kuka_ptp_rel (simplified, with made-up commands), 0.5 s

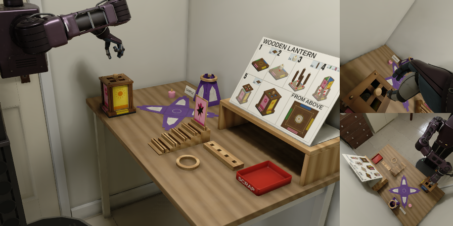R joints 100 -6 -104 93 -120 81 -75, 470 168 1078, 2 2 -100, 100 2 2, 32, tips 12 17 105, 20 62 106, 6 62 106, -8 33 55, -18 33 50. Torso joints 766. Base. Camera -144 -1269 1512, 49 76 -42, 84 -54 1

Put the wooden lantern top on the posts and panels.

END
